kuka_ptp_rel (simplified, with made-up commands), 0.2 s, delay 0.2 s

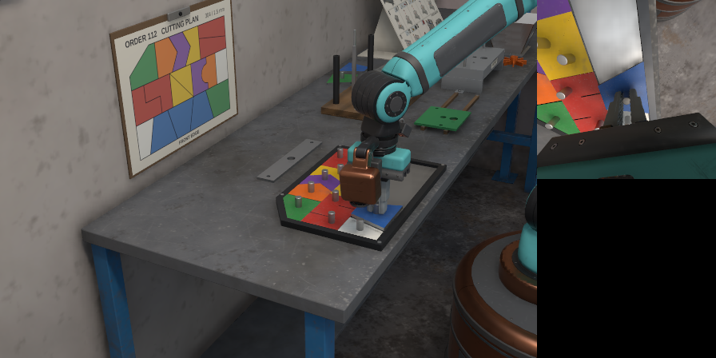R joints -49 0 115 0 65 -33, 427 426 816, 0 0 -100, -99 14 0, 13. Base. Camera 187 1612 1465, 33 -84 -44, -94 -35 -4

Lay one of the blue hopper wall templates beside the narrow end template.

PTP_REL {A1 -0.01, A2 0.10, A3 -0.09, A4 0.00, A5 -0.01, A6 0.01}
GRIP(0.0)
